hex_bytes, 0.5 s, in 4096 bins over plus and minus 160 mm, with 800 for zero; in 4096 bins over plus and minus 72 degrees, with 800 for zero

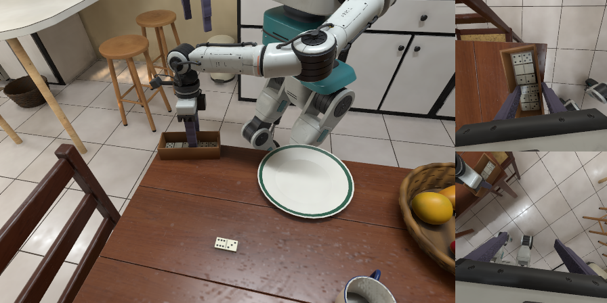R -112 300 893, 0 100 0, -54 0 84, 128. L -122 542 565, -1 99 -11, 1 11 99, 55. Camera 567, -3 72 70, 100 4 0

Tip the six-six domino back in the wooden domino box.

8008008008008008000008038077A1A017F6802935
